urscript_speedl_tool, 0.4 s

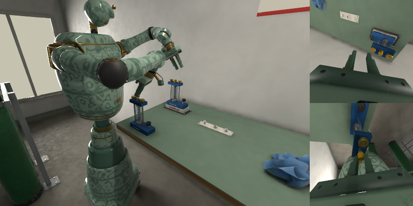R -95 253 743, -47 87 17, -34 0 -94, 18. L 154 146 954, 47 88 -13, -61 42 67, 30. Base. Camera 467, 0 39 92, 100 1 0

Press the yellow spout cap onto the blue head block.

speedl(in_tool([0.012, -0.001, 0.018, 0.00, 0.00, 0.00]), a=5) # right
rq_move(237) # right
speedl(in_tool([0.000, 0.000, 0.000, 0.00, 0.00, 0.00]), a=5) # left
rq_move(185) # left
set_base([0.000, 0.000, 0.000])
